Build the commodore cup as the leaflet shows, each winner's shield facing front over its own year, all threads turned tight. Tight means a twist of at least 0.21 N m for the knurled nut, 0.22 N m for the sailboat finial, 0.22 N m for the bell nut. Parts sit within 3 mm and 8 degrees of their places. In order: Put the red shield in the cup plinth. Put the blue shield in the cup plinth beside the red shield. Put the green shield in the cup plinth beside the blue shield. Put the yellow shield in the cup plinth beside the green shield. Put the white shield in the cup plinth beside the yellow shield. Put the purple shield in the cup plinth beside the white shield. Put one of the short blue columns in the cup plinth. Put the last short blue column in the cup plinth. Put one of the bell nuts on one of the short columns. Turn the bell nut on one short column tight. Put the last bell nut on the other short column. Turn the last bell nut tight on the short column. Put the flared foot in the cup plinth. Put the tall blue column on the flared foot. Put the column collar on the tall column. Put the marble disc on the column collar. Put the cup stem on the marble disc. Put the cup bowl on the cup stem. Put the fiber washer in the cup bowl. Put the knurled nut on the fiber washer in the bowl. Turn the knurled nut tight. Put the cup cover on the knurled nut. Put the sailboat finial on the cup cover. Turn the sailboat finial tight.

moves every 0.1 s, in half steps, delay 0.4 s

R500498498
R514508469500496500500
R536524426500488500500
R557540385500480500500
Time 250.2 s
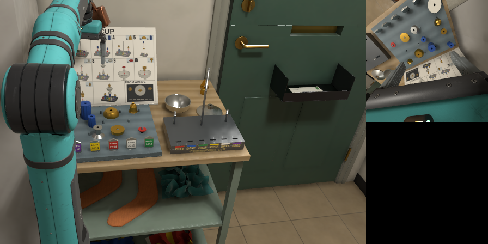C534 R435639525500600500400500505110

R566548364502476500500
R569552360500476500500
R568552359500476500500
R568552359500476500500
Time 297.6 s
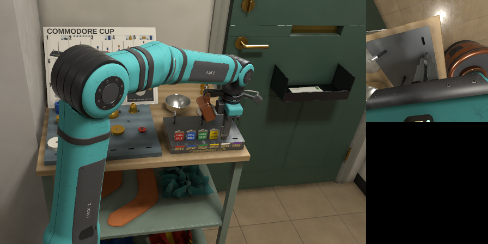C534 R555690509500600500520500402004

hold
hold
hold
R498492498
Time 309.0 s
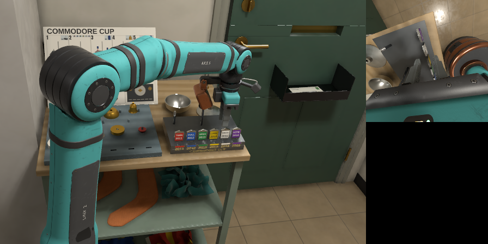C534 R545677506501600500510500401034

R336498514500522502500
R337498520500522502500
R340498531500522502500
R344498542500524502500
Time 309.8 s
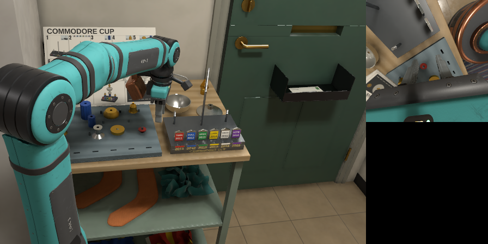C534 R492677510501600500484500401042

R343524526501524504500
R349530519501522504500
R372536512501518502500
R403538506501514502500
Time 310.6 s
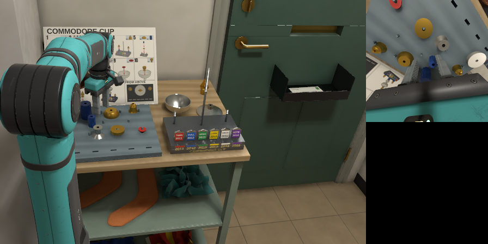C534 R444684521501600500460500408042

R499498498
hold
R501504497
R504512498
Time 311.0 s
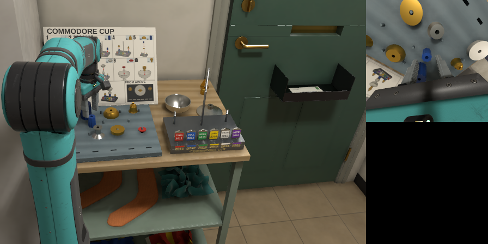C534 R438687522500600500457500410042

R504526498
R504540498
R501542497
R501530497
R501514497
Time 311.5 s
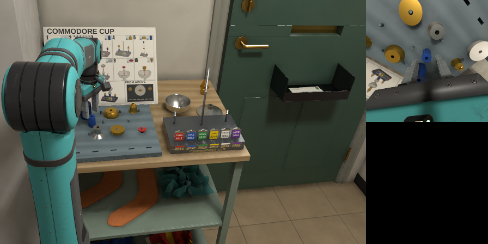C534 R439689522500600500457500410042

hold
R501500497
R500500500500500500460
R500498500500500500460
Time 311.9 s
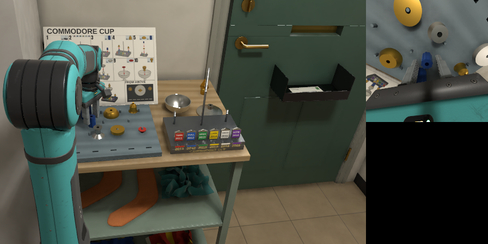C534 R439694521500600500457500410042

R500498500500500500460
R501498497500500500475
hold
hold
hold
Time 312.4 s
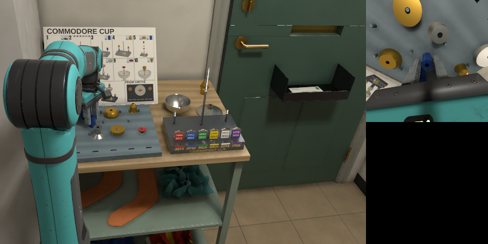C534 R439695522500600500457500410025

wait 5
R504474498
R515450499500504500500
R555436500500514500500
R600440506500528500500
R638448507500538500500
R654452511500542500500
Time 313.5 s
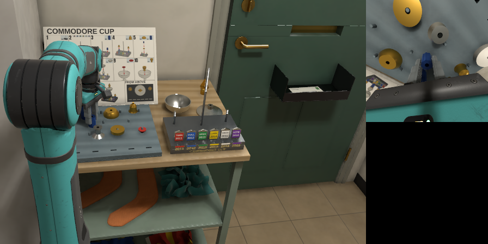C534 R439693521500600500457500410024

R662454509501544497500
R663454508500544497500
R664456508500544497500
R664456508500544497500
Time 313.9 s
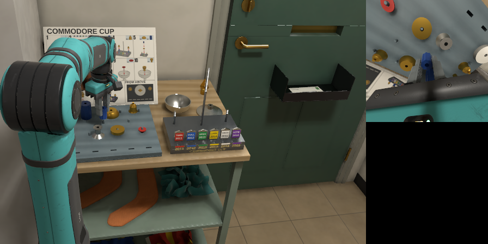C534 R455684523499600500444499417024

R662456509500544497500
R657460508500542497500
R631476507500536497500
R599494504499526497500
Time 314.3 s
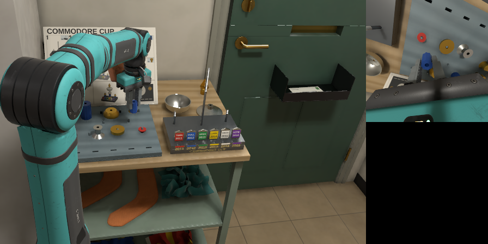C534 R482676524499600501425499434024

R556502502499516497500
R527504500
R507500499
hold
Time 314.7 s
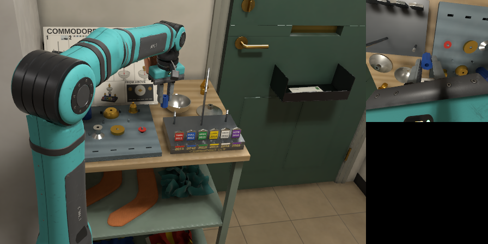C534 R506671526499600500412499453024

hold
hold
hold
R496496498
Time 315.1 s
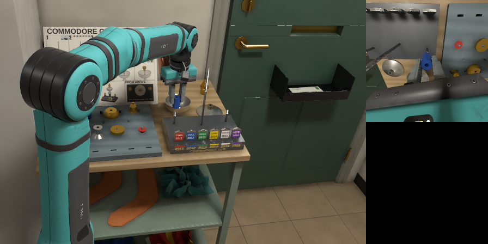C534 R511672526500600500410500457024

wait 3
R497510501
R497522501
R497528501
R498524499
R498520499
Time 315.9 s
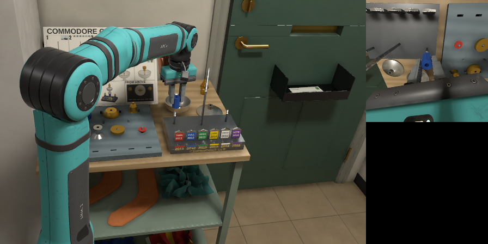C534 R511672526500600500410500457024

R498516499
hold
R499504497
hold
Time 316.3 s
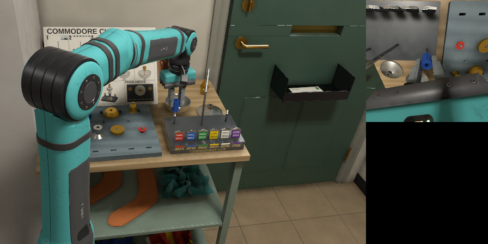C534 R511676527500600500410500457024

hold
hold
R498524499
R498550499
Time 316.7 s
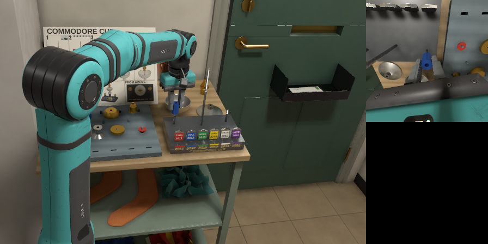C534 R511678527500600500410500457024

R498564499
R498558499
R497538496
R497522496
R499508497
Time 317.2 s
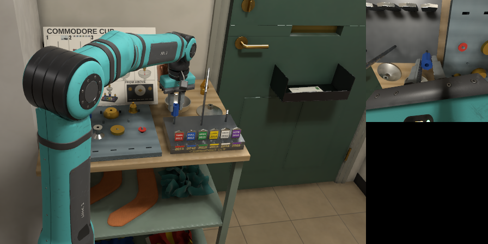C534 R511683527500600500410500457024

hold
R498500499
hold
hold
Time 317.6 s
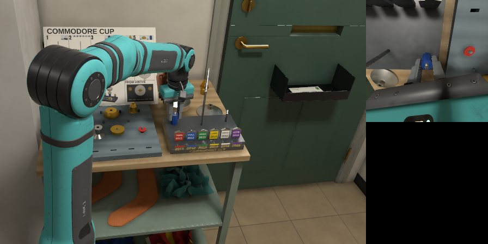C534 R511690527500600500410500457024

R498500499500500500515
hold
hold
hold
R499480497
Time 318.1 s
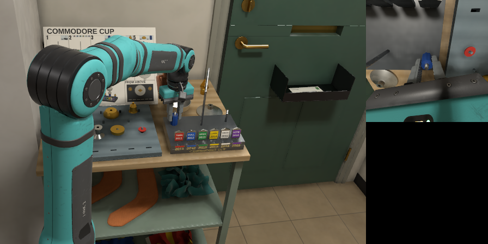C534 R511690527500600500410500457035

R499450497
R480422499
R449408505499502502500
R410412508497504505500
R377420512497506507500
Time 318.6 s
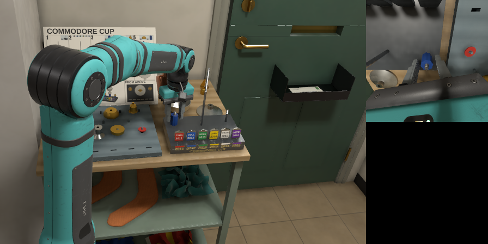C534 R511689527500600500410500457039

R355432514496506509500
R343446516496506509500
R337462517495506511500
R333478517497506512500
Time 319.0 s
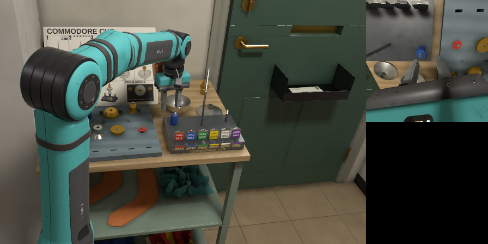C534 R502675528499600499409498458039

R330488517497506512503
R328494517497508512500
R328498519495508511500
R329506519496508511500
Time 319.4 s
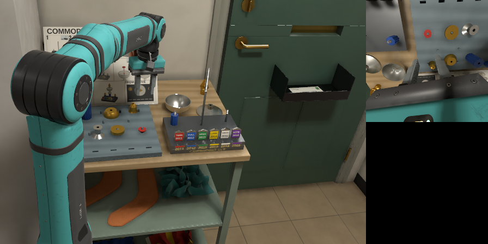C534 R477667531494600497408493461039

R333518518498506512500
R339534516498506512500
R344552514498506512500
R350570515498508512500
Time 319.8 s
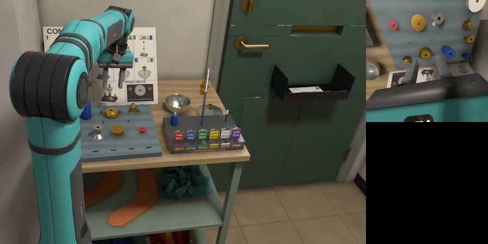C534 R449666534488599495407488465042

R368578514499506510500
R395578512499506508500
R431562507
R463538503499502504500
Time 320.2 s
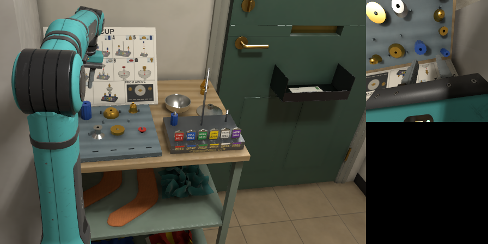C534 R422672537483598494407482469042

hold
hold
hold
hold
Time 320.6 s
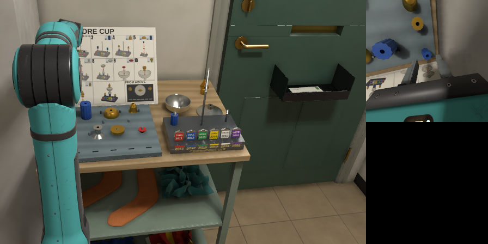C534 R406684539479598494407478472042

hold
hold
R505498497
hold
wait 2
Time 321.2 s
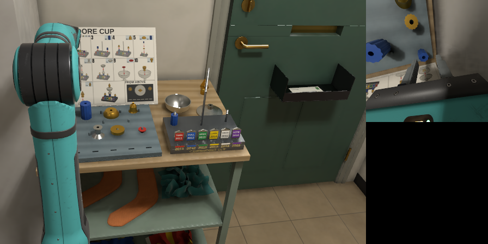C534 R405685539479597493407478472042

hold
R501514498
R501532496
R501546496
R501548496
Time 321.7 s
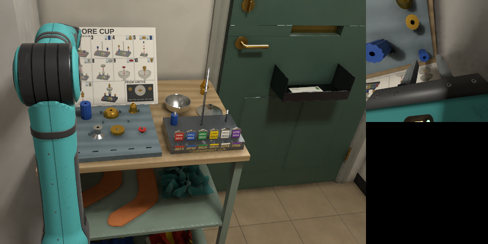C534 R405686539478597493407478472042

R503534497
R503520497
R501506498
R501500498
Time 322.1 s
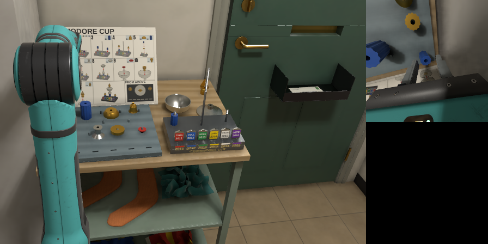C534 R405692539479597493407477472042

hold
R501498498502500501460
R501498498502500501460
R501498498500500500466
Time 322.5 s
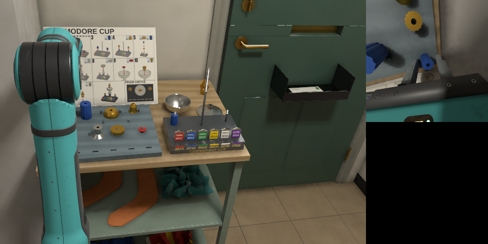C534 R405695538479597493407478472042

hold
hold
hold
R502474499
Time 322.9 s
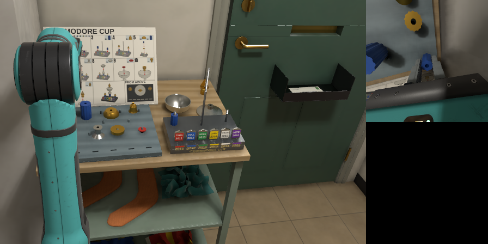C534 R405695538478597494407478472024

R511446499
R545416497502500499500
R583400496503502497500
R612392496501502496500
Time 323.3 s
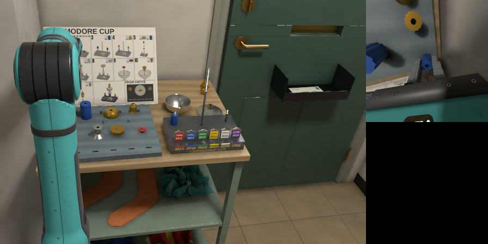C534 R405694538479597493407478472024

R626392496502502494500
R630394499500502494500
R633400502500502492500
R636412513500502492500
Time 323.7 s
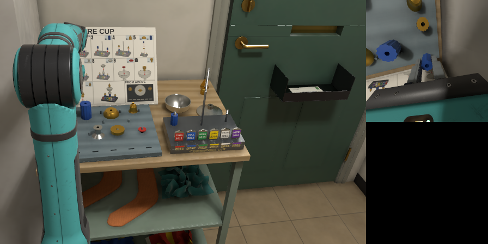C534 R416680538479598495406479472024

R638428525502502492500
R641452544
R643472559502502494500
R648488566500502492500
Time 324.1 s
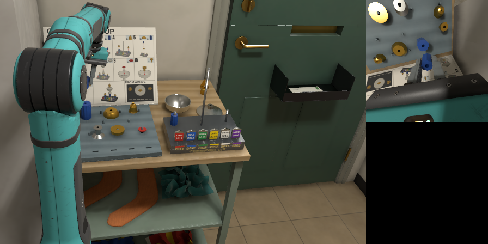C534 R437663539482598495405482473024

R651494562
R655498548502500492500
R661498533502500492500
R665498517502502492500
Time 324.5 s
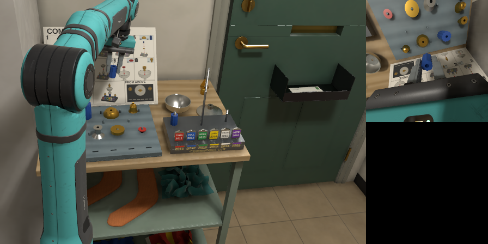C534 R460657547485599497405485474024

R668500506502502492500
R670500500502502492500
R669502494502502492500
R668500490502502492500
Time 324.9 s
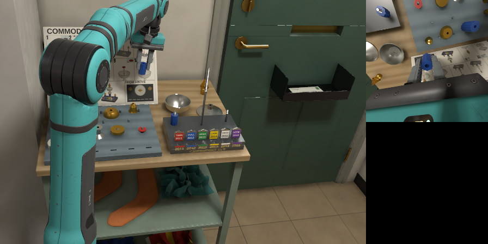C534 R483657554488599497404488474024

R664500480502502492500
R660500464502502492500
R655500450502502492500
R651500432500500492500
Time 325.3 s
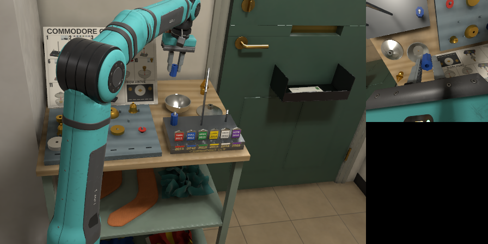C534 R514657554492600499403492476024

R642504423500500492500
R621526426500502492500
R593552440
R556580462501502494500
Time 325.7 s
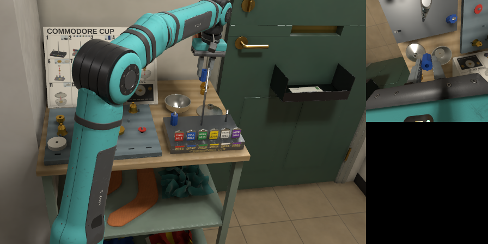C534 R540657547495600500403495477024

R527588482
R506566493501500496500
R498534498
hold
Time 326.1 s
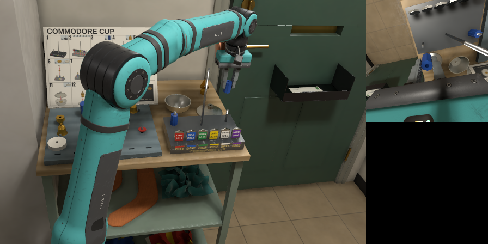C534 R558664537498600500403498478024

hold
hold
hold
hold
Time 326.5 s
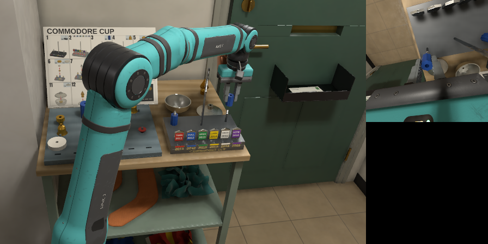C534 R559673536500600500403500478024

R496496499
R494496499
hold
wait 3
R498508498498500500500
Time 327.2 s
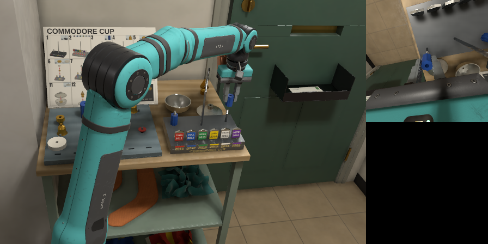C534 R559672536500600500403500478024

R498518498
R498524498
R498522498
R498518498
R498516498
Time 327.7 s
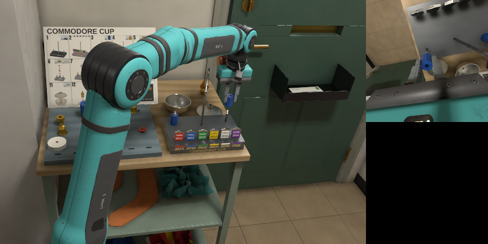C534 R559674536500600500403500478024

hold
R498504500
hold
hold
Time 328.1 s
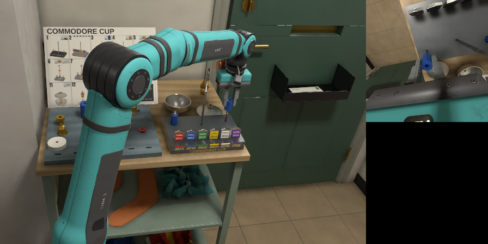C534 R559678536500600499403500478024

hold
R498524498
R498550498
R498564498
R498556498
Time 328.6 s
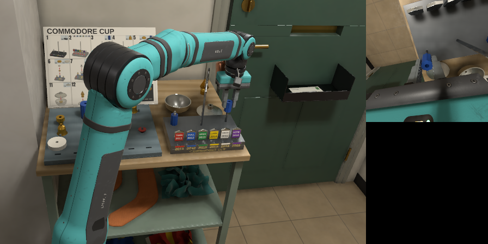C534 R559679536500600499403500478024

R498538498
R498522498
R498510500
hold
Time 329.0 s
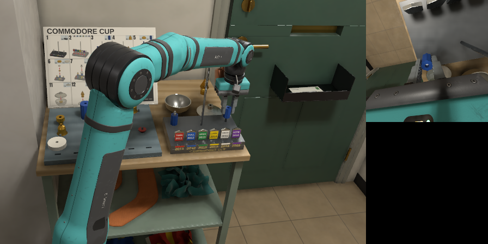C534 R559687536500600499403500478024

hold
R498500500500500500515
hold
hold
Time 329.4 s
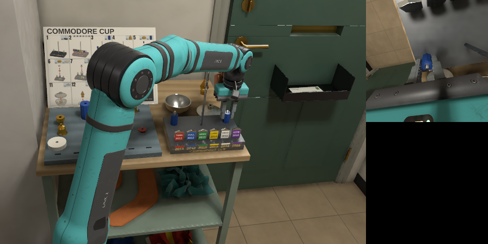C534 R559690536500600499403500478024

hold
R497478497
R498448498
R498410498
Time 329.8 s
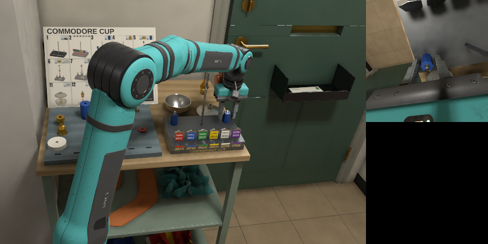C534 R559691536500600499403500478039

R498378498
R494360499
R488352499500498500500
R466368507500498500503
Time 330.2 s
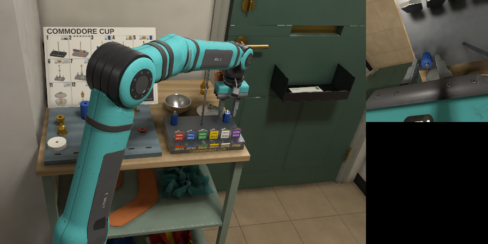C534 R559685536500600499403500478039

R433400515
R395438520
R364468519500498500500
R346484507
